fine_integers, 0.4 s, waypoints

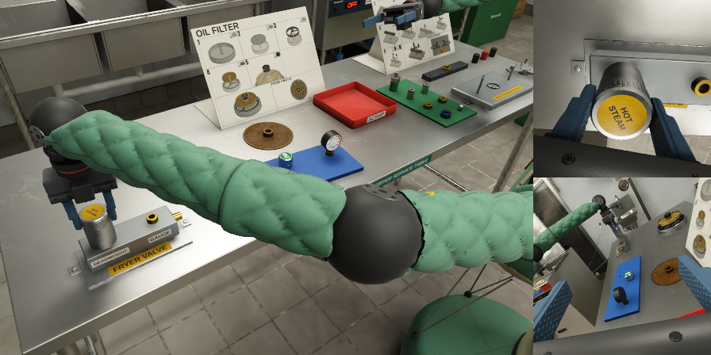R 656 -127 280, 27 96 -7, 91 -28 -31, 110. L 808 785 113, 0 0 -100, -49 -87 0, 53. Base. Camera 221 1031 657, 46 -63 -63, -80 -59 1
65634,-12730,28007,-15706,-8311,-11457,11000,80752,78537,11284,-30359,8011,-22,5312,0,0,0

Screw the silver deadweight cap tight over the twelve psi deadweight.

65609,-12731,28011,-15694,-8312,-11469,11000,80620,78516,11237,-23710,20613,-28,4312,0,-1,0
